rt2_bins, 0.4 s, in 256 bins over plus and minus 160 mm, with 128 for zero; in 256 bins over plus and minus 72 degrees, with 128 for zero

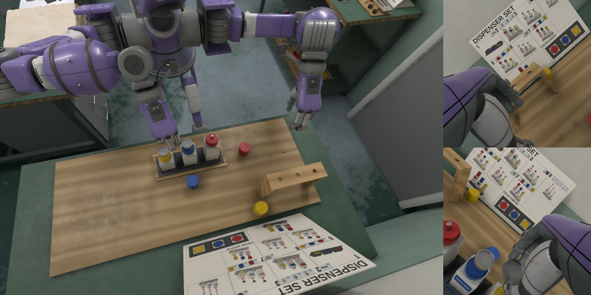R 463 -44 209, 0 0 -100, 98 17 0, 25, tips 15 25 124, 24 66 125, 6 65 125, -10 43 55. L 487 322 239, 0 0 -100, -98 17 0, 50, tips 15 -14 124, 24 -79 125, 6 -79 126, -10 -41 66. Base. Camera 767 -14 766, -39 17 -90, 26 96 7

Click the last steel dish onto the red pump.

0 131 199 144 128 128 128 227 128 128 128 128 128 128 128 128 128 128 128 128 128 128 128 128 128 128 122 128 128 128 128 128 128 128 128 128 128 128 128 128 128 128
